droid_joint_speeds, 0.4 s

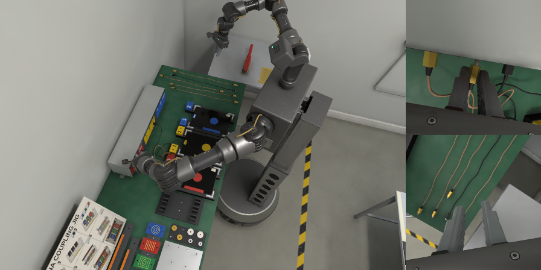R joints 116 47 -124 104 -61 14 -94, 537 -339 282, 9 15 -98, 86 -50 0, 22. L joints 79 58 -120 80 -23 10 -45, 575 441 67, 36 -33 -87, 23 -87 43, 12. Torso joints 835. Base. Camera 10 875 1475, 22 -46 -86, -87 -50 5

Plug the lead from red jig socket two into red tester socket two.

[0.00, 0.00, 0.00, -0.01, 0.00, 0.00, -0.01, 0.80, 0.00, -0.02, 0.00, -0.04, -0.01, 0.02, 0.00, 1.00, 0.000, 0.000, 0.000, 0.000]
